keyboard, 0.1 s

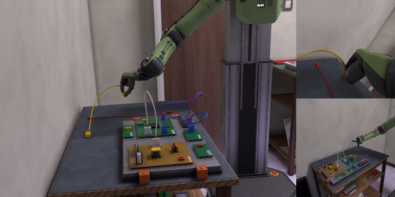R -127 367 1436, -36 90 23, -56 -41 72, 5, tips 15 34 124, 16 62 125, 7 45 62, -10 43 55. Base. Camera 1271, -1 27 96, 100 5 0

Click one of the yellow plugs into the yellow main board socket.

> d14 s22 k5 q2 j1 x5
